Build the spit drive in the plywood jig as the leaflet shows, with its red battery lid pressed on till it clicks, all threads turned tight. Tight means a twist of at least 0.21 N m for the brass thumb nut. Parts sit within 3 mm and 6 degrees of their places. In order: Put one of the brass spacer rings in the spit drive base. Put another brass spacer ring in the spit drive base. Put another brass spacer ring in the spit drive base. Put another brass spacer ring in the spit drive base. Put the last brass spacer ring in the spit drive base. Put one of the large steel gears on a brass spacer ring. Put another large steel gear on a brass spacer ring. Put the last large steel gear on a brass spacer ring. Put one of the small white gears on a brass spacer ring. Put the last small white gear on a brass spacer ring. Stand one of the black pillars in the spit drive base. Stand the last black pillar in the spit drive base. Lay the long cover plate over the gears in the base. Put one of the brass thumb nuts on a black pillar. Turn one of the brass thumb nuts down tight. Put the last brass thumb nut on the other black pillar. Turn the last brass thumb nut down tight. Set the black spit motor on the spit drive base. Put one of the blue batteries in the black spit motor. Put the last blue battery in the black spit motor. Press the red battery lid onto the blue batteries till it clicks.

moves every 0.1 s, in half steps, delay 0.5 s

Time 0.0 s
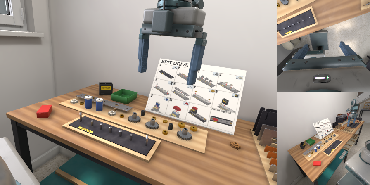C519 R517522339499600500577500436110e442442298

hold
B503500506
B511500520
B521501541
B530502558
R500500504 B534502565
B534502561
B528501551
B519501535
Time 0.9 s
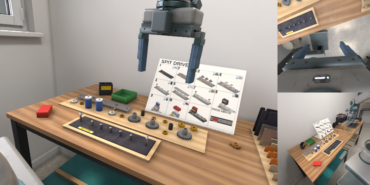C519 R516522343500600500579501438110e442442299

hold
R500500496
hold
hold
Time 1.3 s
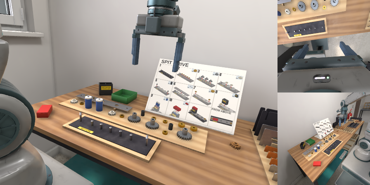C519 R513522368499600500588500453110e447442312

hold
hold
R506514504500500500495
R513530514500500500483
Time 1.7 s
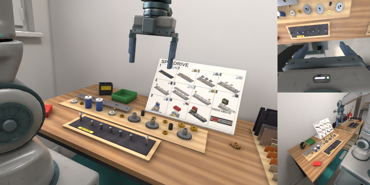C519 R511522374499600500590500457110e448442317

R525558526
R536580534500500500487
R542596537
R544598541500500500487
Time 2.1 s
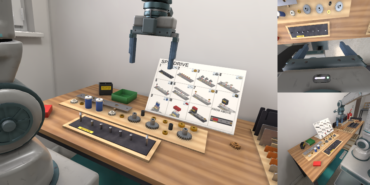C519 R511523374499600500590500456109e448442316

R544598541
R545598543501500497487
R545600543
R544600541502500499487
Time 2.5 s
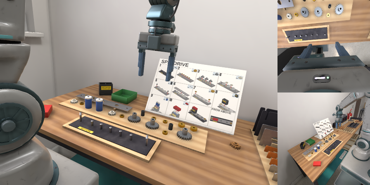C519 R517535379499600500590501456080e455443324

R544600541502500499500
R542600537502500499497
R530592530
R518578518
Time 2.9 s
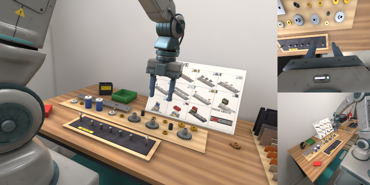C519 R526555388499600499590500456054e468448338

R508554507
R503532501
R500516500
R500508500
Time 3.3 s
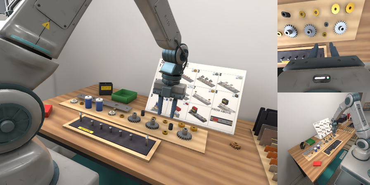C519 R534575395499600500590501456038e481457352

R500504500
hold
hold
hold
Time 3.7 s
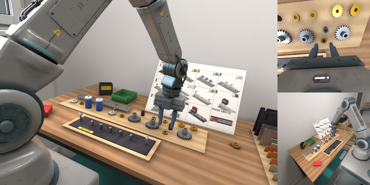C519 R536585397499600500590501456038e487464358

R501506502
R501514502
R501526502
R503532501
R503530501
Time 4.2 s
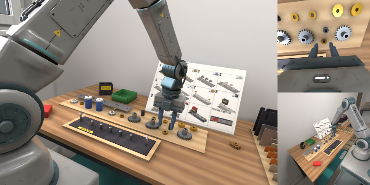C519 R536586397500600500590500456038e488464358

R501520502
R500510500
hold
hold
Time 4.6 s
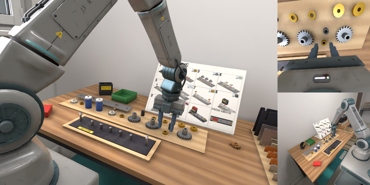C519 R536590397500600500590500456038e489465359

R498500501499500498474
hold
R500500500500500500500
hold
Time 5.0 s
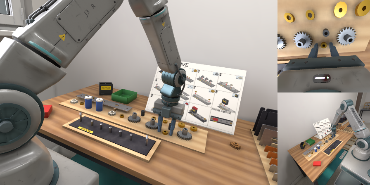C519 R536593397500600500590500456038e491468361

hold
hold
R498486501
R497468499
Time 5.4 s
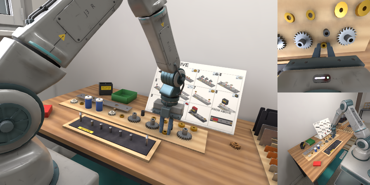C519 R536593398500600500590500456021e490468361

R486440493
R470424483
R444432471
R420454458
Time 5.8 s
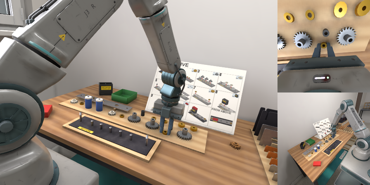C519 R536593397500600500590500456020e491468361

R405478454
R402492452
R402502452
R410508454
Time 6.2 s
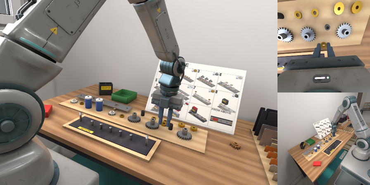C519 R532581395500600501590500456020e485462356

R434520467
R462532481
R488532493
R496522497
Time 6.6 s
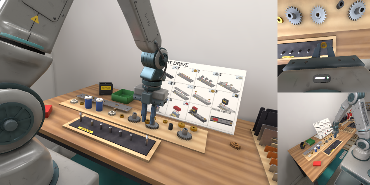C519 R514577386501600500590500456020e473452347

R499510498
R500506500
hold
hold
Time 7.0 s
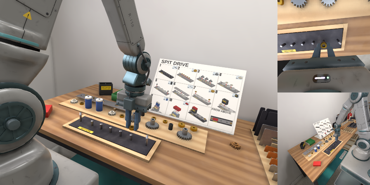C519 R502582380500600500590500456020e467450344

R500500500
hold
hold
R499502498
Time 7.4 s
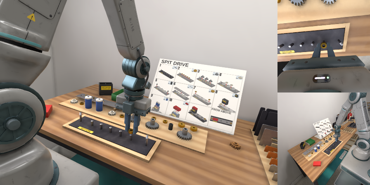C519 R502584380500600500590500456020e469451346

R499504498
R499506498
R501508497
R502510499
R500512500
R501512502
R500512500
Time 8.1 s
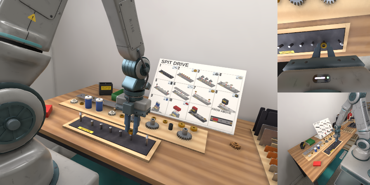C519 R502585380500600500590500456020e469451346

R500510500
R500510500
R500510500
R500512500
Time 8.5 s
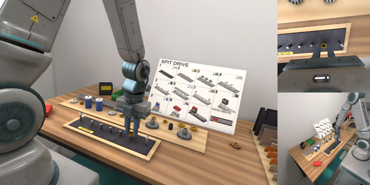C519 R502587380500600500590500456020e471452348

R500512500
R500512500
R500508500
R500504500
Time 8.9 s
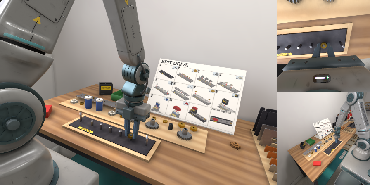C519 R502589380500600500590500456020e472453349

hold
hold
R500500500500500500510
hold
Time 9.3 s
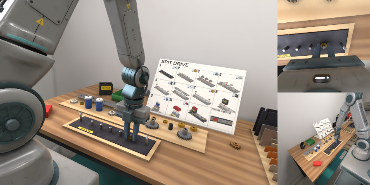C519 R502592380500600500590500456020e473454351

hold
hold
hold
hold
R500484500
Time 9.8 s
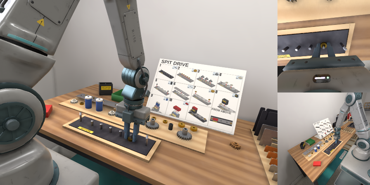C519 R502592380500600500590500456031e474454351

R502466504
R515442517
R531430532500500500503
R553444555
R568468572
R577492583
R581498586
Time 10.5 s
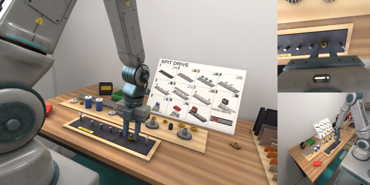C519 R502589380500600500590500456030e472453349

R580500584
R580500584500500500504
R580504584
R576508581
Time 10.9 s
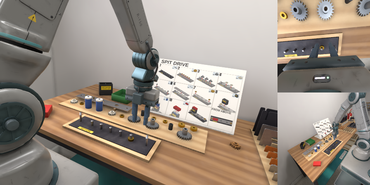C519 R511578390500600500590500456033e471452348

R559526563
R538540542
R518540520
R506528508
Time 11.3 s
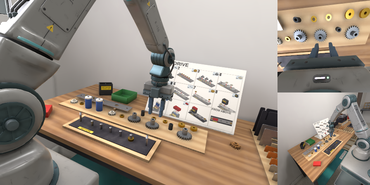C519 R527578407500600500590500456038e480461359

R500516500
R500510500
R500504500
hold
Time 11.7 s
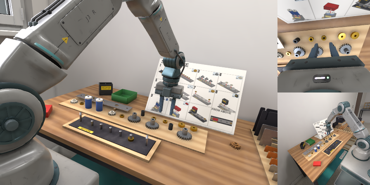C519 R539582419499600499590500456037e489472368

hold
hold
hold
R498512501
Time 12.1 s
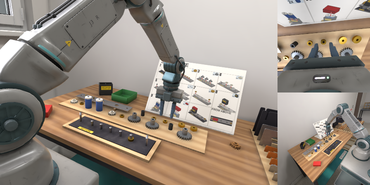C519 R540586420500600500590500456037e491475370

R498526501
R498536501
R500532500
R500520500
R500508500
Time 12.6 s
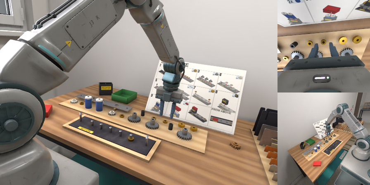C519 R540587420500600500590500456037e491475370

hold
R500500500500500500474
hold
hold
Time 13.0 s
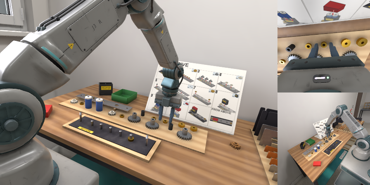C519 R540593421500600500590500456037e492477372

hold
hold
hold
R499482498
